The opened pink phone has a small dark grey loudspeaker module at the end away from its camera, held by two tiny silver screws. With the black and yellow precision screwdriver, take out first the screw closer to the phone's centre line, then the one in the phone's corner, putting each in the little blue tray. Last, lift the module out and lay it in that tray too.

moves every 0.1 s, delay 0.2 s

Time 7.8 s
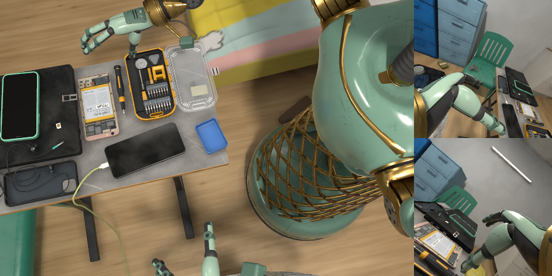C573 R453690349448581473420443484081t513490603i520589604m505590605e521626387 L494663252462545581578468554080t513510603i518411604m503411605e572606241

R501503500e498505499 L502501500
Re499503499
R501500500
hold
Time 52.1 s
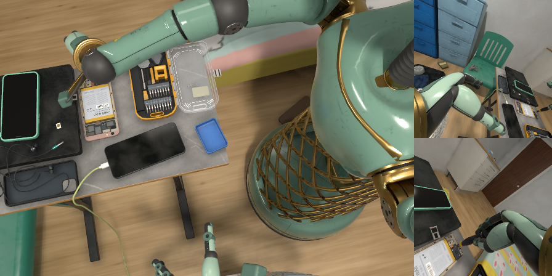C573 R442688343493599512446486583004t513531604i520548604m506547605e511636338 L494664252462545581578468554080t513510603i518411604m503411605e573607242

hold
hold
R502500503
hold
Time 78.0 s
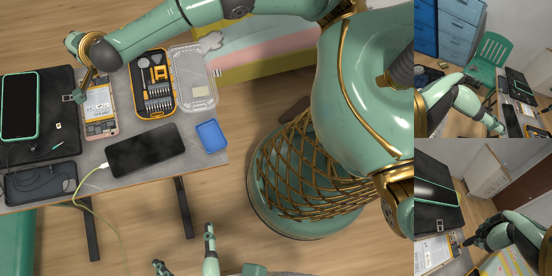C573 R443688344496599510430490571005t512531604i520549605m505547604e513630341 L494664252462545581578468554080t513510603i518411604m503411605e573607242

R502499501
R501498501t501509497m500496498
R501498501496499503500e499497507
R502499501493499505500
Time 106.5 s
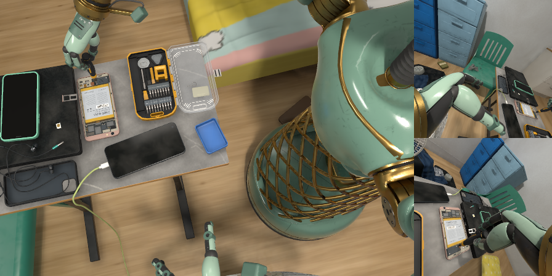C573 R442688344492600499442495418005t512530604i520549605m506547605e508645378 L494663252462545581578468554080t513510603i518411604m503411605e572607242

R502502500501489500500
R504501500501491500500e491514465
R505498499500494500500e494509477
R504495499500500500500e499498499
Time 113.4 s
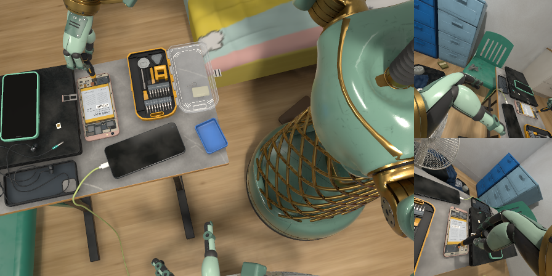C573 R442688344492600499462496408005t513531604i520550605m506548605e505649370 L494663252462545581578468554080t513510603i518411604m503411605e573607242

R505498499
R503495501500502500500e501496504
R503495501500508500500e505490524
R504498500500512500500
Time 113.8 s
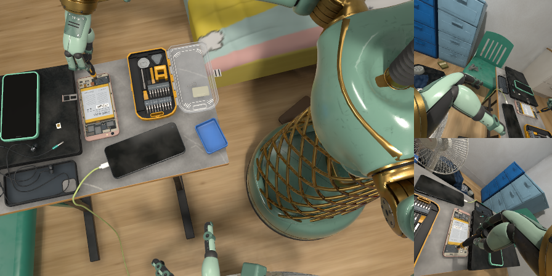C573 R442687344492600498466496406005t513531604i520550605m506548605e504649366 L494664252462545581578468554080t513510603i518411604m503411605e573607242

R505499500499514500500t500509497i499494498
R504500499499514500500
R503500499499514500500
R502500499499514500500
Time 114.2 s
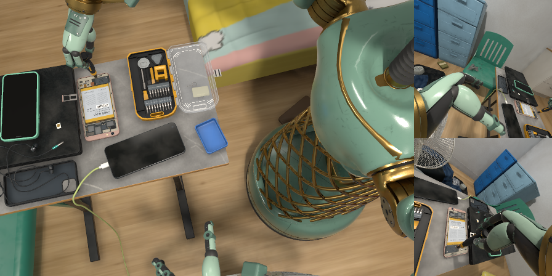C573 R442687344492600499447495415005t513531604i520550605m506548605e509644378 L494663252462545581578468554080t513510603i518411604m503411605e573607242

R502500499499515500500
R502499499498525500500
R502499499498537500500
R503500498498543499500
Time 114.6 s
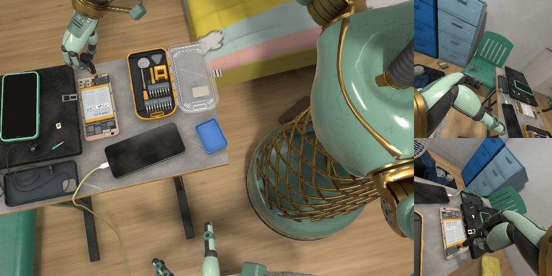C573 R442687344492600500425494434005t513531604i521549605m506548605e512639382 L494663252462545581578468554080t513510603i518411604m503411605e573607242

R503500498497544499500
R501499500497546500500e503473450
R500499501498550500500
R500500501497553500500
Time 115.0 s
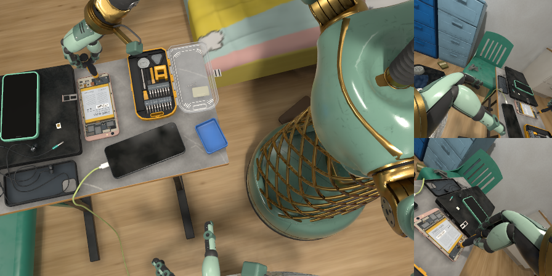C573 R443687343494600501400494494005t513531604i521549605m506548605e515623367 L494663252462545581578468554080t513510603i518411604m503411605e573607242

R500500500497554500500
R501500499497550500500
R502503499498531500500
R503504500
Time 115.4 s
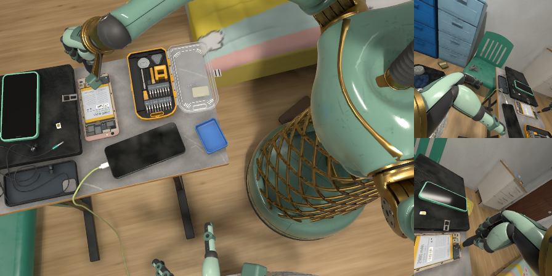C573 R442687343495600502426495567005t513531604i521549605m506548605e513627346 L494664251462545581578468554080t513510603i518411604m503411605e573607242

hold
R502501501500500500500
hold
hold
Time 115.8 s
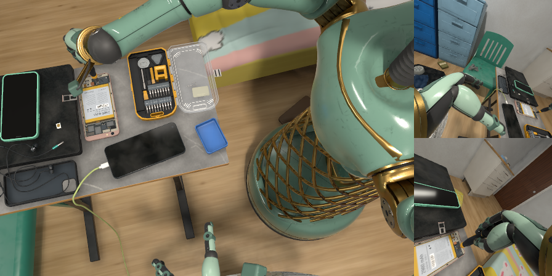C573 R442688343495600502432495574005t513531604i521549605m506548605e512629344 L494663252462545581578468554080t513510603i518411604m503411605e573607242

R502500501502498502500
R503500501503496505500
R502500501502496504500
hold
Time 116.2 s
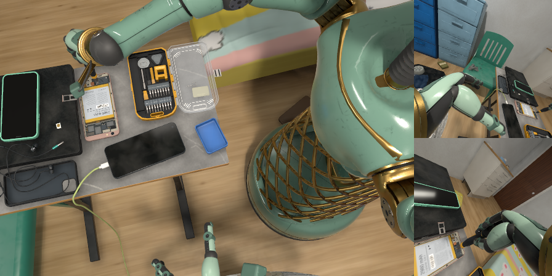C573 R442688343491600504431491571005t513531604i521549605m506548605e514628343 L494664252462545581578468554080t513510603i518411604m503411605e573607242

R501501501
hold
hold
hold
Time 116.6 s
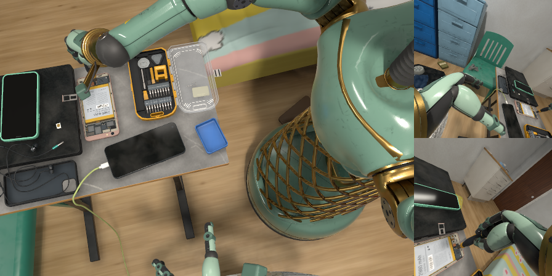C573 R442688343490599505430490570005t513531604i521549605m506548605e514627343 L494664252462545581578468554080t513510603i518411604m503411605e573607242

hold
R501500502
hold
hold
hold
R501500501
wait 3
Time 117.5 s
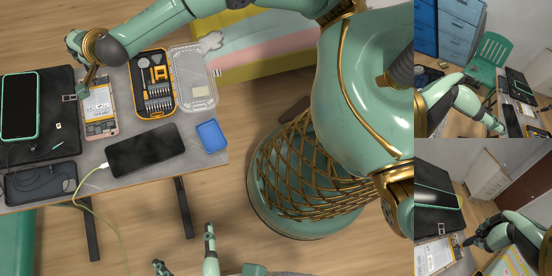C573 R442688343490599505430490570005t513531604i521549605m506548605e514628343 L494664252462545581578468554080t513510603i518411604m503411605e573607242

hold
R501501501
hold
R501502501t501508498
R502503501500499500500
R502503501500492500500e499498507
R501502501501483500500
R501502502501473500500
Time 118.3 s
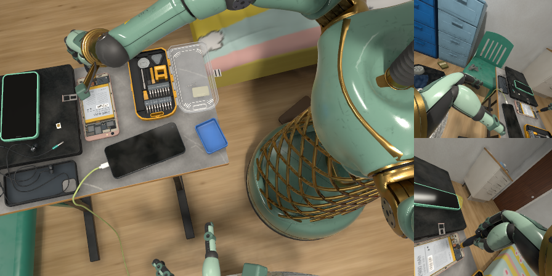C573 R442688343490599505428489569005t513531604i521549605m506548605e514627344 L494663251462545581578468554080t513510603i518411604m503411605e573607242

R501502502501465500500
R501502502502462500500
R502503502502462500500
R502503501501461500500
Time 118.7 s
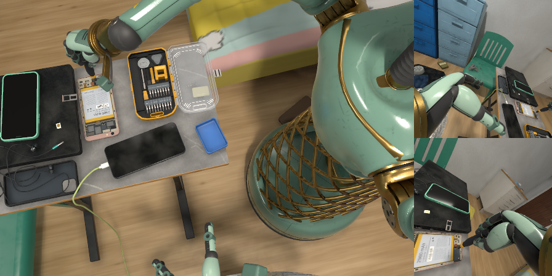C573 R442688343488599502406488531005t513531604i521549605m506548605e516621353 L494663251462545581578468554080t513510603i518411604m503411605e572607242

R501503501501461500500
R500503502502462500500
R500503503502463500500
R500502504501462500500
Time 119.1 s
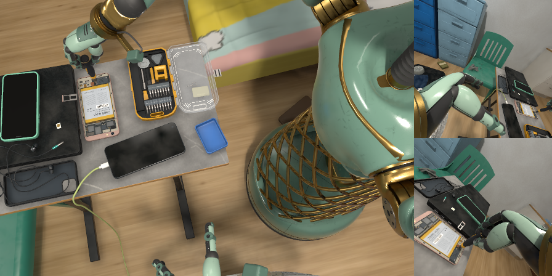C573 R442689343488599498404488474005t513531604i521549605m506548605e515629377 L494663252462545581578468554080t513510603i518411604m503411605e572607242

R500502503501462500500
R500502502501466501500
R501502501501470501500
R501502501501473500500
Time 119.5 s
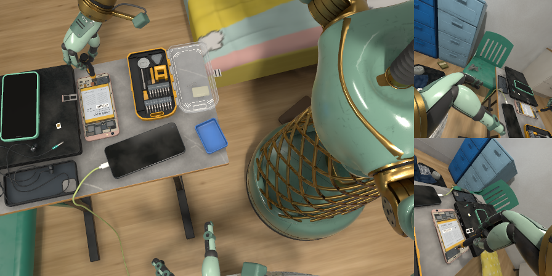C573 R442688344491599494432490427005t513531604i521549605m506548605e510645382 L494663252462545581578468554080t513510603i518411604m503411605e572607242

R501502500501480500500
R503502499501488500500e488515455
R504502499500494500500e493512467
Re498507486
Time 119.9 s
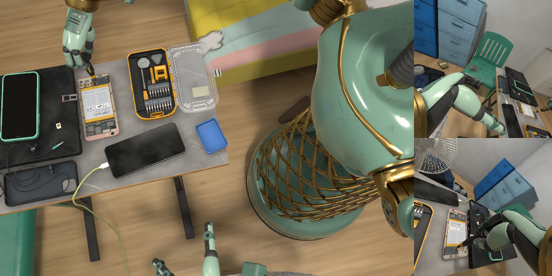C573 R441689344493599492461490408005t513531604i521549605m506547605e504651367 L494664252462545581578468554080t513510603i518411604m503411605e573607242

hold
hold
hold
hold
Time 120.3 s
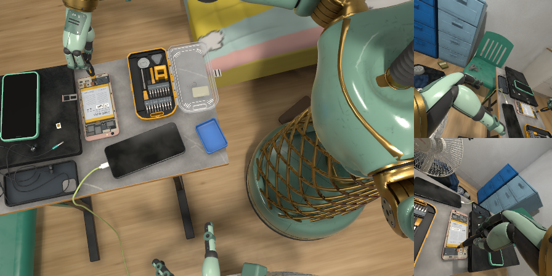C573 R442688344493599492464490407005t513531604i521549605m506548605e504652364 L494663252462545581578468554080t513510603i518411604m503411605e573607242

hold
hold
hold
hold
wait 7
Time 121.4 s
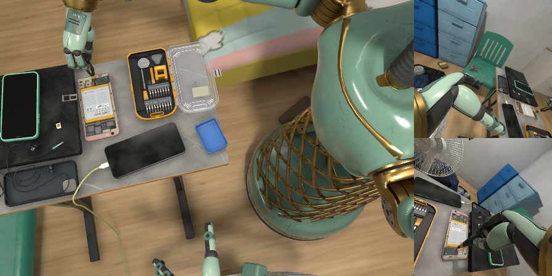C573 R442688344493599492464490407005t513531604i521549605m506547605e504652363 L494663252462545581578468554080t513510603i518411604m503411605e573607242

hold
hold
Rt501509497i498494498m499497499
hold
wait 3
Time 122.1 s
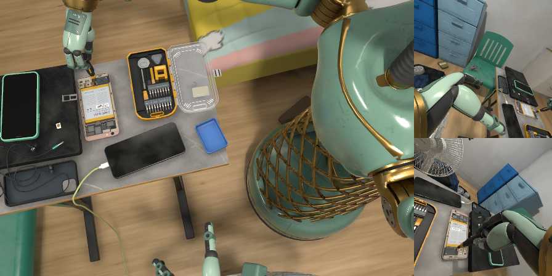C573 R442688344493599492464490407005t513531604i520549605m505548605e504652363 L494663252462545581578468554080t513510603i518411604m503411605e573607242

hold
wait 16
Rt500508498
hold
hold
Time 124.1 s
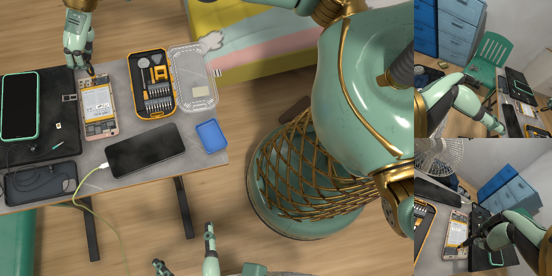C573 R442688344493599492464490407005t512531604i520549605m505548605e504652363 L494663252462545581578468554080t513510603i518411604m503411605e573607242

hold
hold
hold
hold
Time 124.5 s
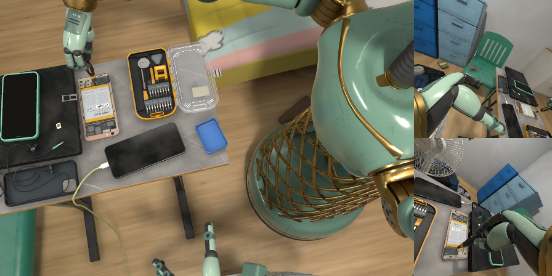C573 R442688344493599492464490407005t512531604i520549605m505548605e504652363 L494663252462545581578468554080t513510603i518411604m503411605e573607242

hold
R503498500e501497507
R504495500e502492516
R503496500500506500500e509485529
R504498500500512500500e511484533
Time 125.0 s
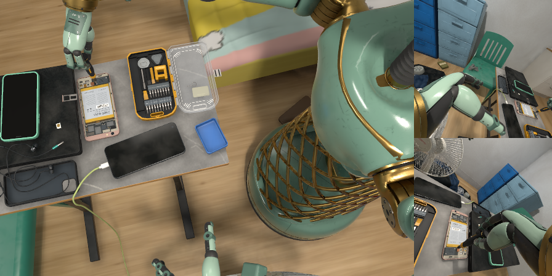C573 R442688344493599492464490407005t512531605i520549605m505548605e504650367 L494664252462545581578468554080t513510603i518411604m503411605e573607242

R505499500499514500500
R504499500499514501500
R503500499499514500500
R503500499499514500500
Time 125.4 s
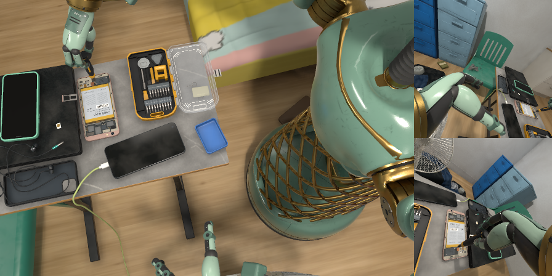C573 R442687344492599493449490415005t512531605i520549605m505548605e510644380 L494663252462545581578468554080t513510603i518411604m503411605e573607242

R502500499499514500500
R502500499499523500500
R503501498499535500500
R504501497498542499500
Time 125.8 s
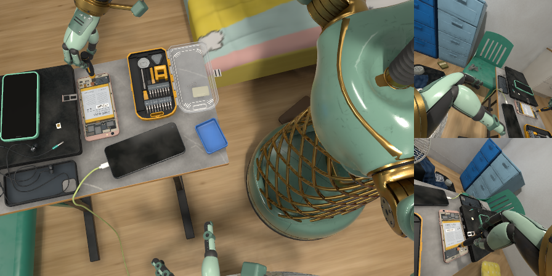C573 R442687344490599494430489430005t512531605i520549605m505548605e513637383 L494663252462545581578468554080t513510603i518411604m503411605e573607242

R503500498498545499500
R501500501498547499500
R500499501498549500500t502509497
R499499500498551501500e503511432
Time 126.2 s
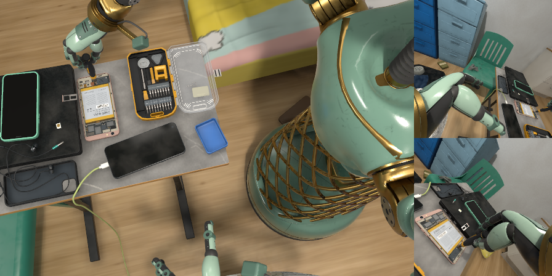C573 R443688343489599499402489485005t512531605i520549605m505548605e517620358 L494663252462545581578468554080t513510603i518411604m503411605e573607242

R499500500498552500500
R500502499498548500500
R502504498499528500500
R503505499
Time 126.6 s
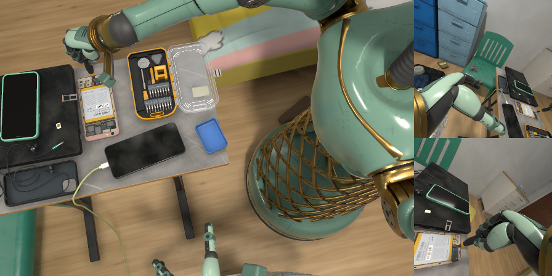C573 R442687344490599504419489558005t512531604i520549605m505548605e517627335 L494664251462545581578468554080t513510603i518411604m503411605e573607242

hold
hold
hold
hold
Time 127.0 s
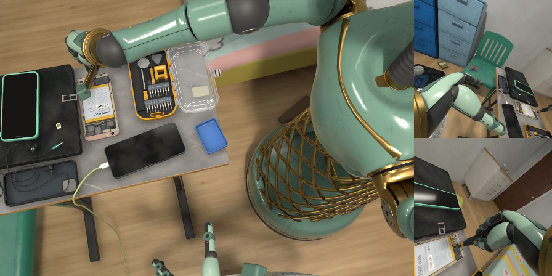C573 R443688343490599505429490570005t512531604i520549605m505548605e517629334 L494663252462545581578468554080t513510603i518411604m503411605e573606242

hold
R501499501
R501498501499501499500
R501498501498501499500
R500499502496501498500
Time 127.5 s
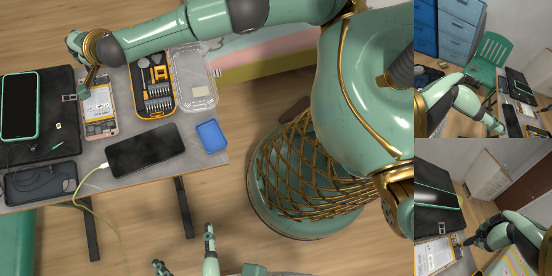C573 R443688343491600505429491570005t512531604i520549605m505548605e517629334 L494664251462545581578468554080t513510603i518411604m503411605e573607242

R501500502
R501501502
hold
hold
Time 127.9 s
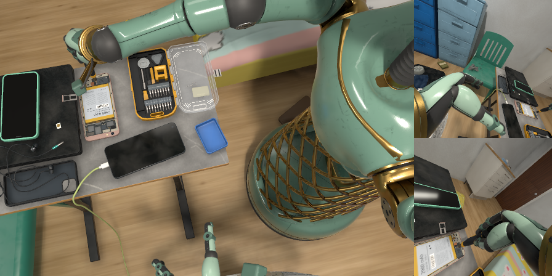C573 R442688343493600501430494571005t512531604i520549605m505548605e516629336 L494664252462545581578468554080t513510603i518411604m503411605e573607242

hold
R502501500
hold
R501502501
R501503501500498500500
R501502502500492500500
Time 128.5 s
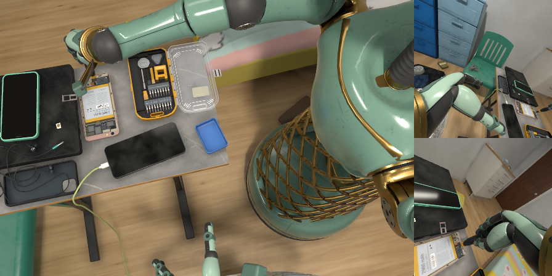C573 R442688343493600501430494571005t512531604i520549605m505548605e516629335 L494664251462545581578468554080t513510603i518411604m503411605e573607242

R501502502500485500500
R501502502501476500500
R501502502502469500500
R502502501501465500500
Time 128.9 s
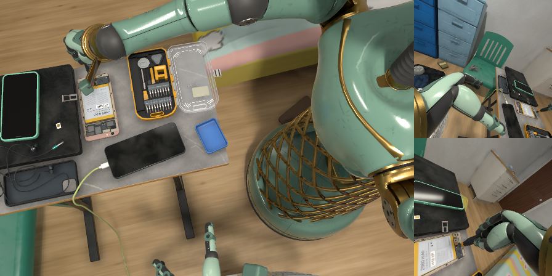C573 R442688343493600501419494558005t512531604i520549605m505548605e517625339 L494663251462545581578468554080t513510603i518411604m503411605e573607242

R502502501501464499500
R501503501502464499500
R501503501502465500500
R501503501501465500500
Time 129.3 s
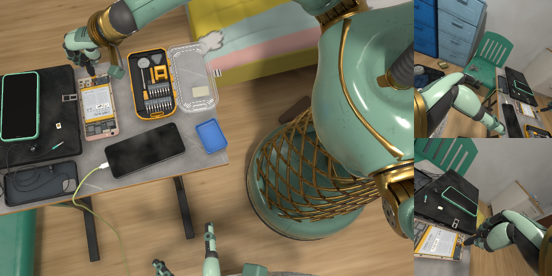C573 R443688343493600500401493510005t512531604i520549605m505548605e516621355 L494663252462545581578468554080t513510603i518411604m503411605e572607242

R501503501501464500500
R500502502501464500500
R500502503502465500500
R500502504502465500500
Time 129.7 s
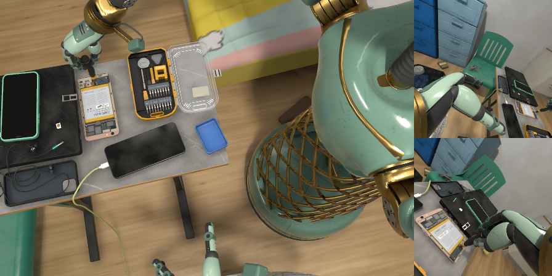C573 R443688343493600499410493457005t512531604i520549605m505548605e513631377 L494663252462545581578468554080t513510603i518411604m503411605e572607242

R501502503501466500500
R501502501501472500500
R502501500501480500500
R503498500500489500500
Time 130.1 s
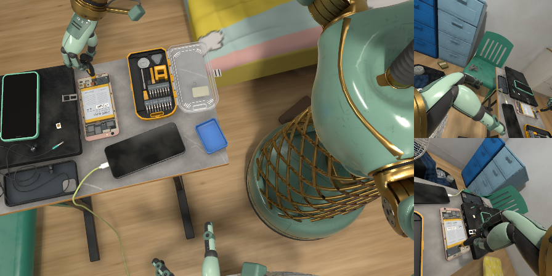C573 R442688344494600498442495419005t512531604i520549605m505548605e508644376 L494663252462545581578468554080t513510603i518411604m503411605e572607242

R502496501500498500500
R502495501499512500500
R503497500499524500500
R504499500498529500500
